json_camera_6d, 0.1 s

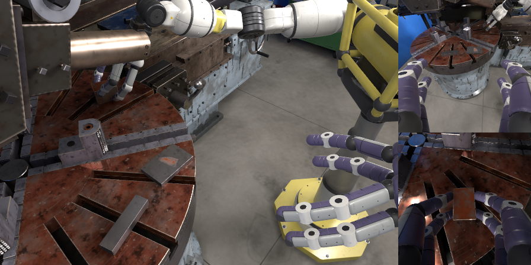R -357 -172 1165, -57 74 36, -41 -63 66, 54, tips 29 -41 235, 29 38 234, -29 39 235, -29 -40 235. L 218 102 601, -80 9 59, 47 -52 71, 202, tips 29 117 235, 29 -117 234, -29 -117 234, -29 117 234. Camera 725, -1 -72 -70
{"right": {"position": [-0.357, -0.172, 1.165], "rotation": [-0.716, -0.225, -0.661, -0.410, -0.631, 0.659], "gripper": 0.054, "thumb": [0.029, -0.041, 0.235], "index": [0.029, 0.038, 0.234], "middle": [-0.029, 0.039, 0.235], "ring": [-0.029, -0.040, 0.235]}, "left": {"position": [0.218, 0.102, 0.601], "rotation": [-0.369, -0.852, -0.372, 0.473, -0.517, 0.713], "gripper": 0.202, "thumb": [0.029, 0.117, 0.235], "index": [0.029, -0.117, 0.234], "middle": [-0.029, -0.117, 0.234], "ring": [-0.029, 0.117, 0.234]}}

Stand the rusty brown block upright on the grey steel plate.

{"right": {"position": [-0.357, -0.172, 1.165], "rotation": [-0.716, -0.226, -0.660, -0.409, -0.631, 0.659], "gripper": 0.036, "thumb": [0.029, -0.007, 0.222], "index": [0.029, -0.005, 0.216], "middle": [-0.029, -0.003, 0.217], "ring": [-0.029, 0.006, 0.216]}, "left": {"position": [0.217, 0.102, 0.601], "rotation": [-0.370, -0.852, -0.371, 0.474, -0.517, 0.713], "gripper": 0.202, "thumb": [0.029, 0.117, 0.235], "index": [0.029, -0.117, 0.234], "middle": [-0.029, -0.117, 0.234], "ring": [-0.029, 0.117, 0.234]}}
